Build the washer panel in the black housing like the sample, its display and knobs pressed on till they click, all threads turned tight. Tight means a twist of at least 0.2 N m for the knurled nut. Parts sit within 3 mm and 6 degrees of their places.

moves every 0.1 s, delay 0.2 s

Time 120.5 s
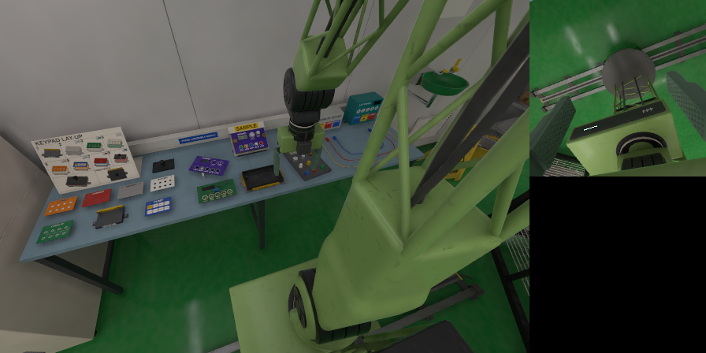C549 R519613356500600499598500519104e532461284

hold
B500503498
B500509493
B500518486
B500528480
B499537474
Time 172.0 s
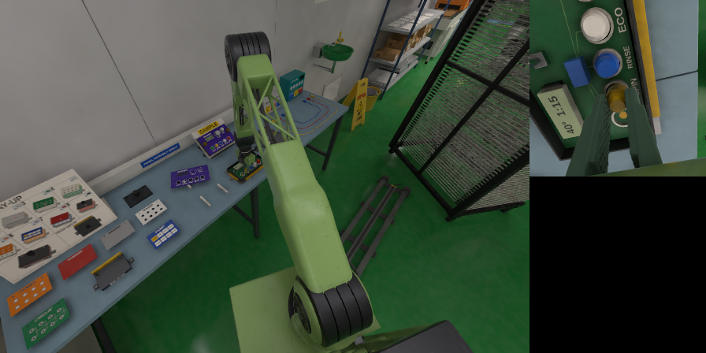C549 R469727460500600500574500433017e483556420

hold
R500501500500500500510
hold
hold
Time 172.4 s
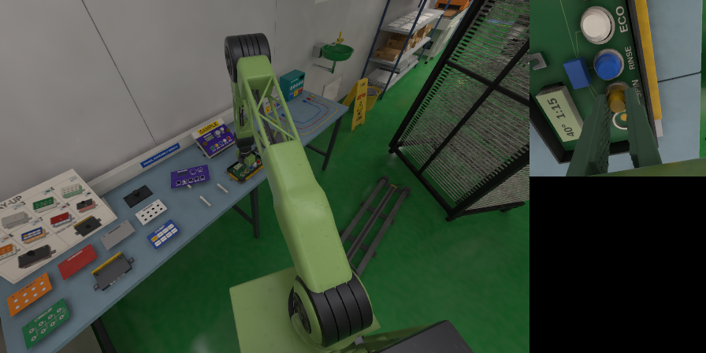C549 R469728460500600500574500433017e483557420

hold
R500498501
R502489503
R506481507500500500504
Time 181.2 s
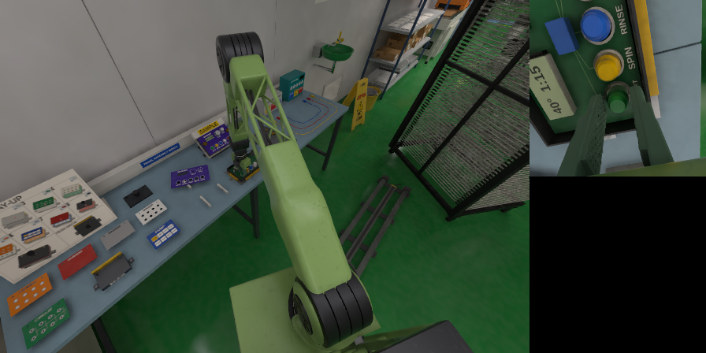C549 R463728453500600500574500433027e477555417

R475487496494490504500
R467494495492488505500
R465497494492487506500
R465498494492486506500
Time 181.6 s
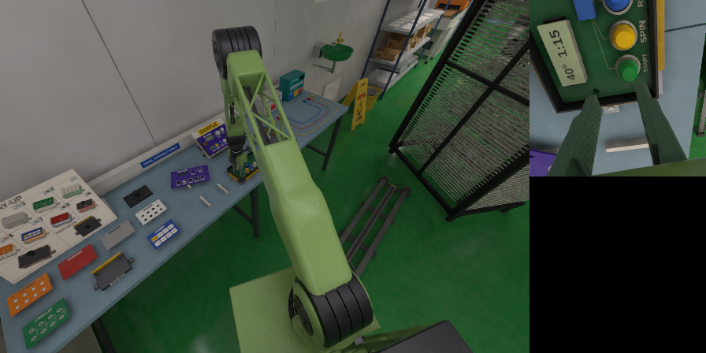C549 R455722452496600494581500441044e476552414

R464499494491486505500
R465498493490487505500
R465497493490487505500
R466498493491487504500
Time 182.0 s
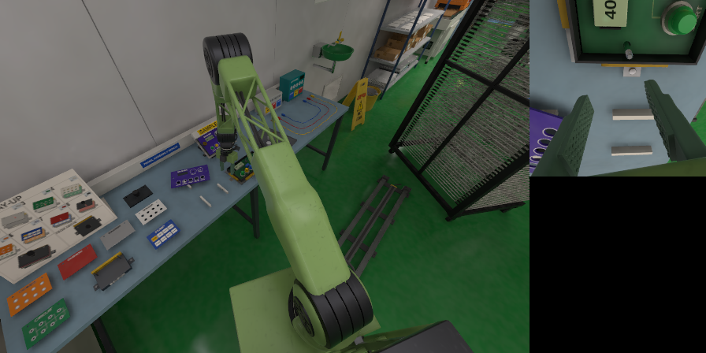C549 R439721449491597479591500459057e469556414

R466498493491487503500
R466497493490487502500
R467498494490487502500
R468498494490486502500
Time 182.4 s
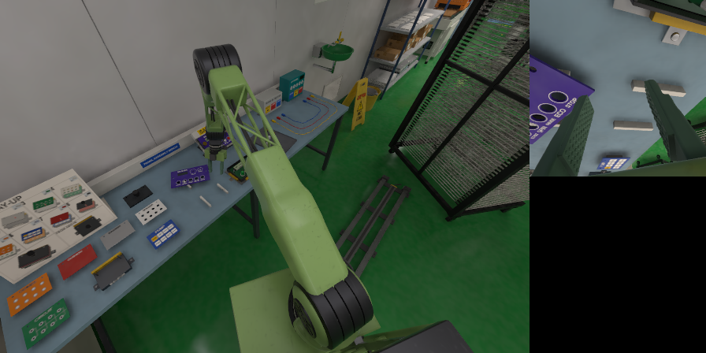C549 R424719446492593464598500478057e460563413

R468496493490486501500
R468497494489487500500
R468498494489487500500
R469497494490487500500
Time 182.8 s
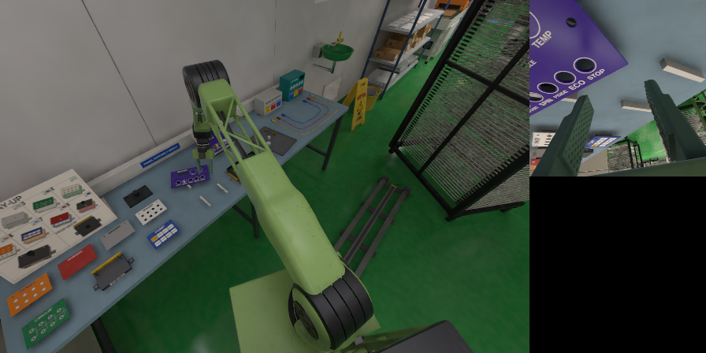C549 R409718443500586449600500499057e450573412

R469497494490487499500
R470498494490487498500
R471499495491488498500
R478504496493491498500
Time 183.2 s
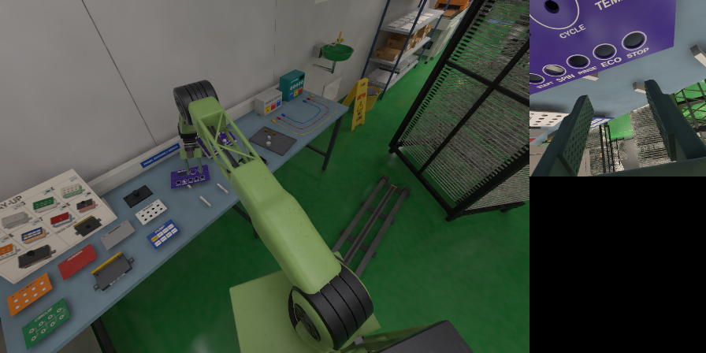C549 R395716441512577437598500520057e439588411

R489513498496495499500
R497516500
hold
hold
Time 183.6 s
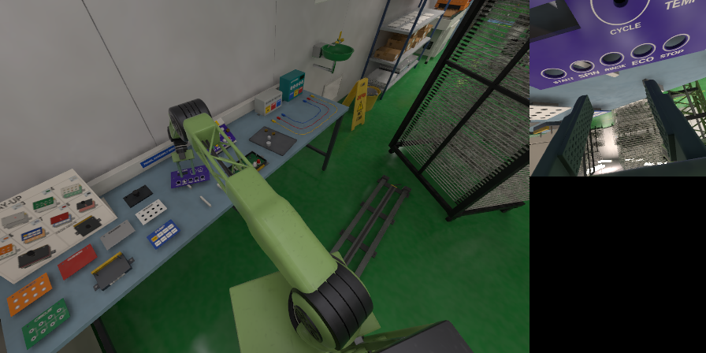C549 R388720439522570432595500531057e430605409

R500500500
hold
R500505500
R501514499
R502520499
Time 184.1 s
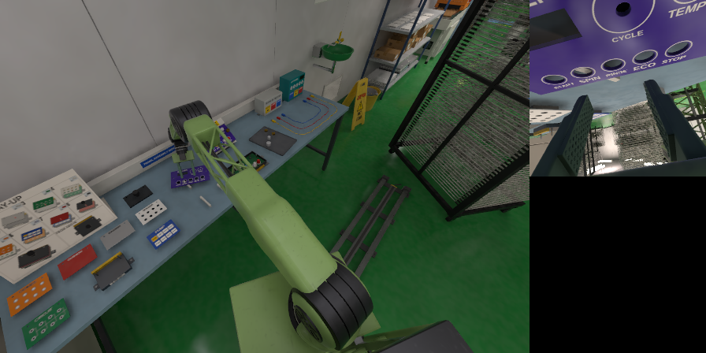C549 R388721440522571433595500531057e430606409

R501518500
R500512500
R500505500
R500503500500501499483
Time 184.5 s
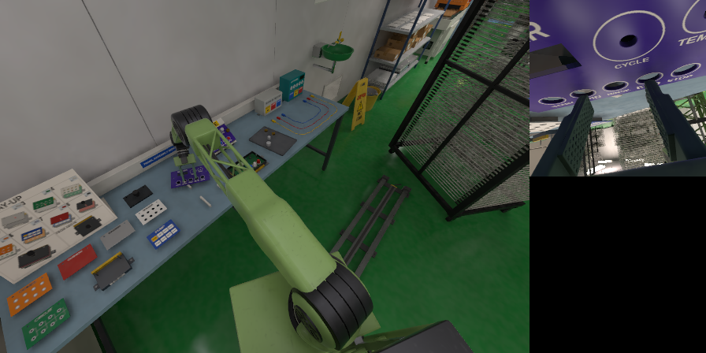C549 R388727439522571432595500531057e430611410

hold
hold
hold
hold
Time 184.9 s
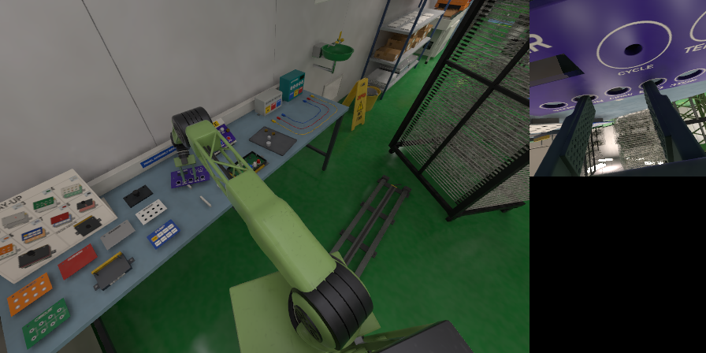C549 R388728439521570432595501530048e430613410

R501502500
hold
R501502500501500500490
hold
hold
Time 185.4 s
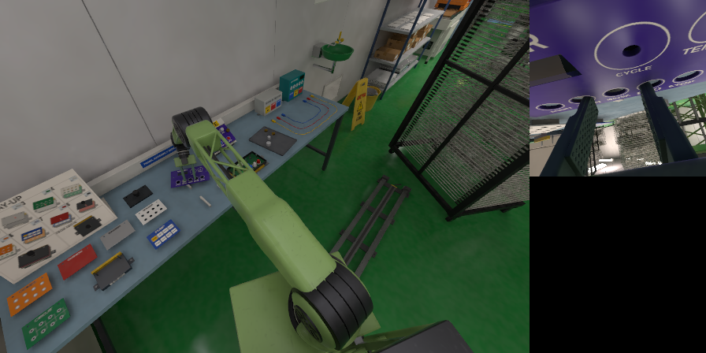C549 R388728439521570432595501530046e430613410

hold
hold
R501490500
R504479501500499500500
R516471504500497500500
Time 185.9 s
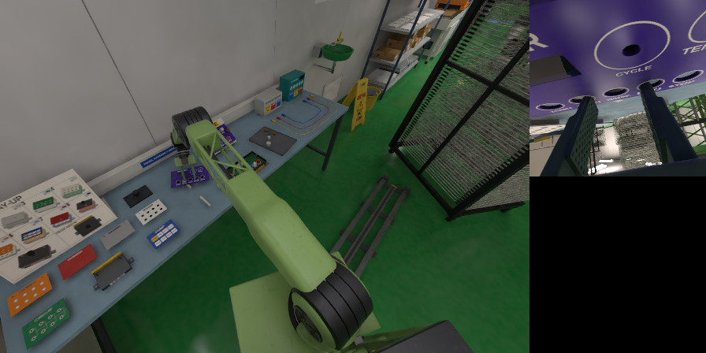C549 R388728439521570432595500530046e430611410

R531473508500495500500
R542481512500493500500
R549490513500491500500
R551496513500490499500
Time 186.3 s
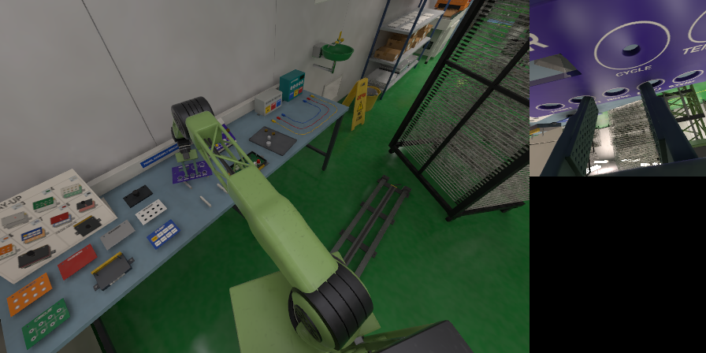C549 R396718441524570433594501534046e434601411

R551495514500491499500
R551495514500491500500
R552498515501491500500
R552498514501490500500
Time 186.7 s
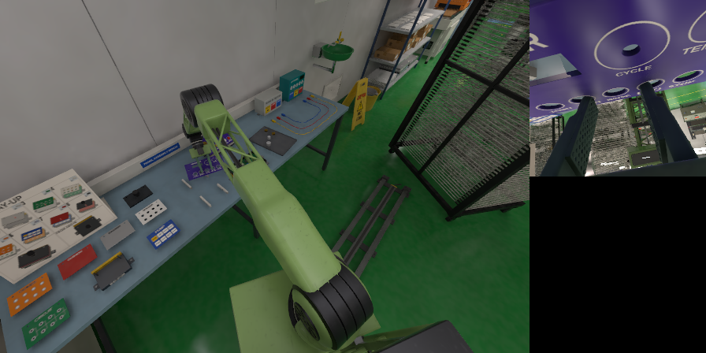C549 R417715447533570437589500546046e443592415

R551499514500490500500
R551501514500491500500
R551502515500491500500
R551502515500491499500
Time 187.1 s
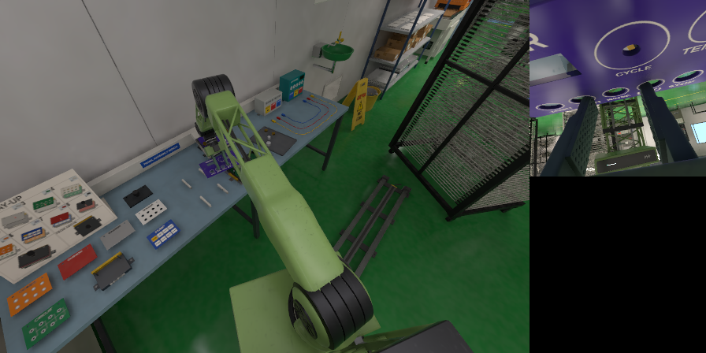C549 R443714454542571443580501560046e456585420

R551504515501491499500
R549504513501491500500
R544503512500492500500
R530508509500494500500
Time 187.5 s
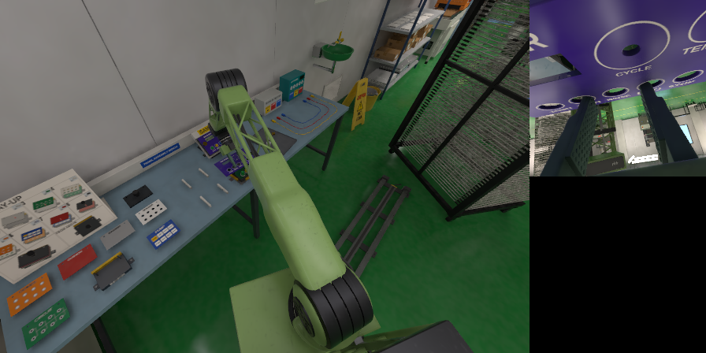C549 R463715459548570448573500569046e464583423

R516512505
R506508502
R502502501500499500500
R500500500
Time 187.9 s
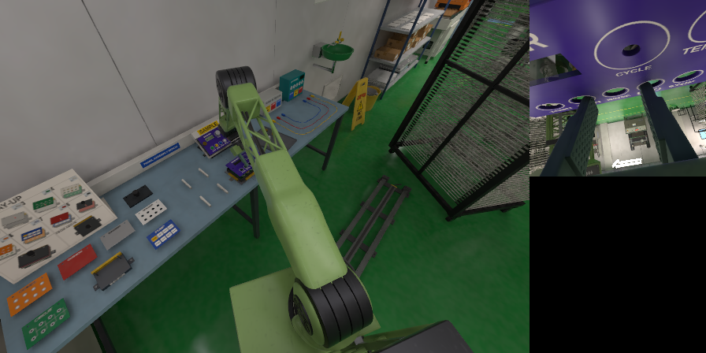C549 R477718463552571452567501574046e471583427

hold
hold
R500501500499500498500
R500503501498500497500
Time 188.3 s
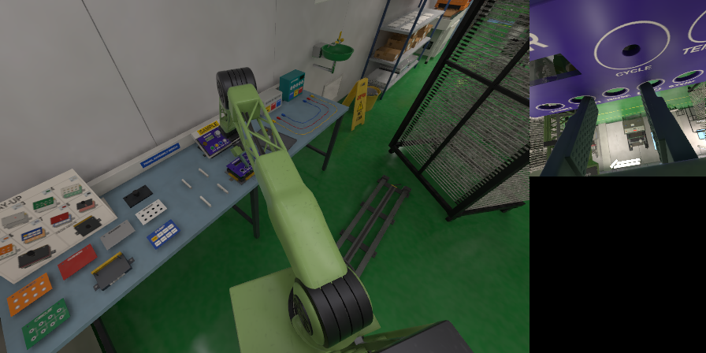C549 R477719463553571453566501575046e471584427

R499505501497500497500
R500503500497500497500
R500502500497500497500
R499502500497500497500
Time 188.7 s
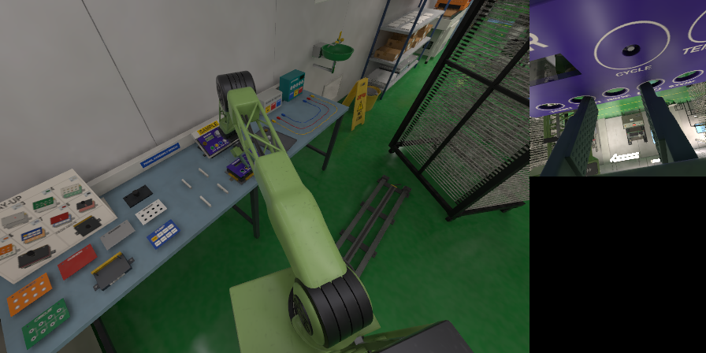C549 R477720464555567451566501575046e470588428

hold
R500500500500500499500
hold
hold
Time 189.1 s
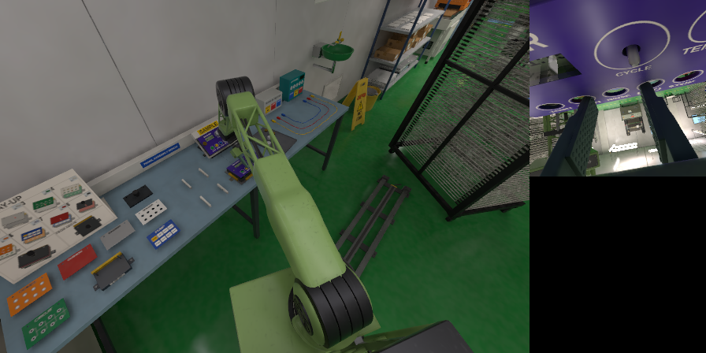C549 R477721463558563448566501575046e469592428

R500500500500500500510
R500500500500500500507
hold
hold
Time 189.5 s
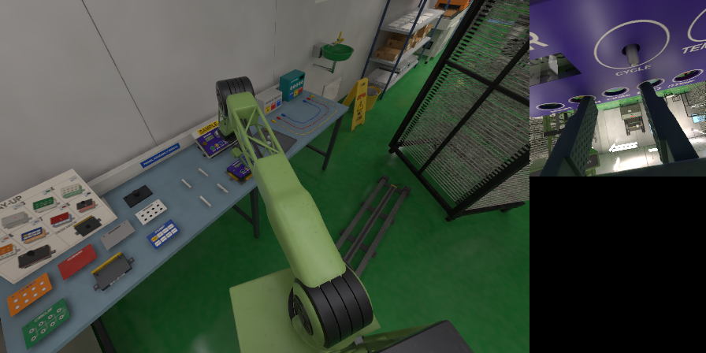C549 R477721464558563448566500575050e469592428

R500499500
R500493500
R500486500
R500483500
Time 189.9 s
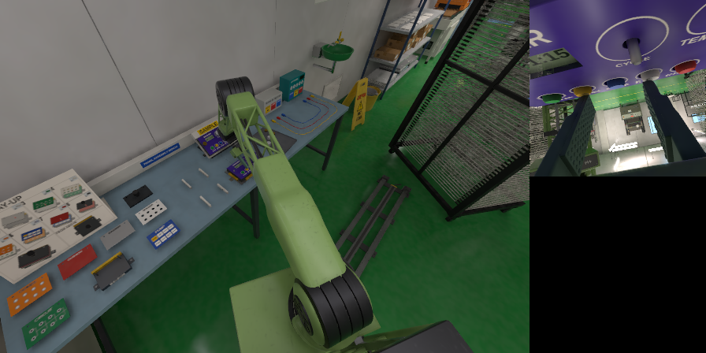C549 R477721464558563448566500575053e469592428

R500485500
R500491500
R500497500
hold
